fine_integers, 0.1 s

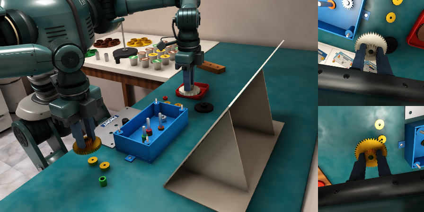R 359 -220 121, -1 0 -100, 0 100 0, 23. L 444 153 121, 0 1 -100, -13 99 1, 22. Base. Camera 806 -548 487, -50 72 -49, 84 54 -7
35867,-22045,12117,-29,-31292,-50,2295,44411,15257,12102,-2068,31322,91,2243,0,0,0

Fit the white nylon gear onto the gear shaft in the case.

35856,-22051,12150,-26,-31285,-51,1518,42772,10053,12002,-1383,31338,-43,1854,-16,5,0
